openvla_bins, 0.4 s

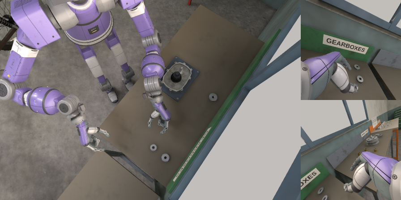R -202 186 905, 79 36 49, -27 93 -25, 30, tips 15 16 124, 15 77 126, 7 44 74, -10 40 66. L 29 140 999, -36 84 40, -89 -44 12, 32, tips 15 -14 124, 15 -79 125, 6 -44 74, -10 -40 66. Base. Camera 1081, -1 -27 -96

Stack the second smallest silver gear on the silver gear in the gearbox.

128 128 128 128 128 128 77 128 128 128 128 128 128 128 128 128 128 128 128 125 168 147 128 128 127 85 128 128 128 128 128 128 128 128 128 128 128 128 128 128 128
